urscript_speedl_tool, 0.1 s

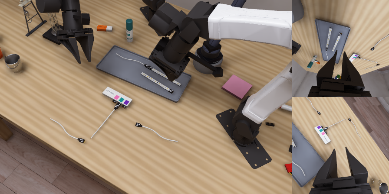R -175 614 580, 10 77 -63, -80 -31 -51, 30. L 98 636 534, -27 93 25, -47 10 -88, 19. Camera 741, 2 81 58, 100 -2 0

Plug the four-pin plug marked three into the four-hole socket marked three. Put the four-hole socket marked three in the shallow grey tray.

halt
